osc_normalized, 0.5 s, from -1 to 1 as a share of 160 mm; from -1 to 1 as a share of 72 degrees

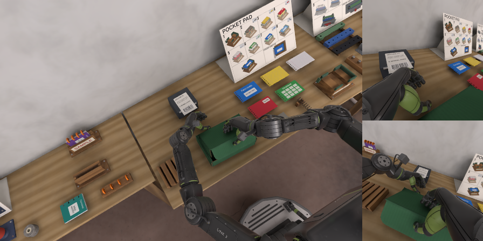R 490 64 144, 0 37 -93, 100 -5 -1, 50, tips 15 15 124, 21 79 125, 4 81 125, -13 80 122, -28 81 109. L 648 92 54, -18 -69 -70, -97 23 2, 44, tips 16 -17 124, 21 -76 126, 4 -76 126, -13 -77 122, -28 -79 110. Base. Camera 187 324 1070, 46 -12 -88, -49 -86 -15

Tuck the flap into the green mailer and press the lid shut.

[0.022, 0.000, -0.054, -0.008, -0.200, 0.003, 0.25, 0.000, 0.011, -0.005, 0.000, -0.013, 0.000, 0.000, -0.020, 0.000, 0.001, 0.001, 0.001, 0.000, -0.018, 0.000, -0.010, 0.000, 0.002, 0.001, 0.000, 0.002, 0.10, 0.000, 0.000, 0.000, 0.000, 0.000, 0.000, 0.000, 0.000, 0.000, 0.000, 0.000, 0.000, 0.000, 0.000, 0.000, 0.000, 0.000, 0.000]
